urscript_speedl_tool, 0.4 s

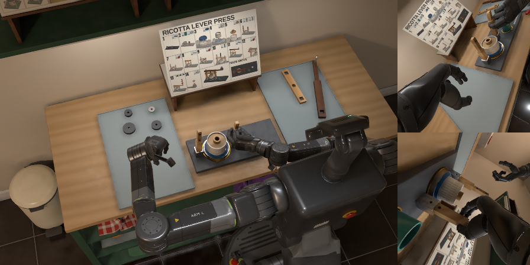R 170 1561 946, -29 24 93, -95 4 -30, 18, tips 15 30 124, 23 63 125, 7 62 125, -10 43 56, -22 42 51. L -130 1496 789, 0 100 0, -34 0 -94, 39, tips 15 -20 124, 24 -73 125, 6 -74 126, -10 -40 66, -22 -39 59. Base. Camera 1708, 1 86 51, 100 -1 0

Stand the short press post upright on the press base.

speedl(in_tool([0.022, 0.001, 0.006, 0.00, 0.00, 0.00]), a=5) # right
rq_move(247) # right
set_thumb([0.000, 0.000, 0.000]) # right
set_index([0.000, 0.000, 0.000]) # right
set_middle([0.000, 0.000, 0.000]) # right
set_ring([0.000, 0.000, 0.000]) # right
set_little([0.000, 0.000, 0.000]) # right
speedl(in_tool([0.000, 0.000, 0.000, 0.00, 0.00, 0.00]), a=5) # left
rq_move(152) # left
set_thumb([0.000, 0.000, 0.000]) # left
set_index([0.000, 0.000, 0.000]) # left
set_middle([0.000, 0.000, 0.000]) # left
set_ring([0.000, 0.000, 0.000]) # left
set_little([0.000, 0.000, 0.000]) # left
set_base([0.000, 0.000, 0.000])
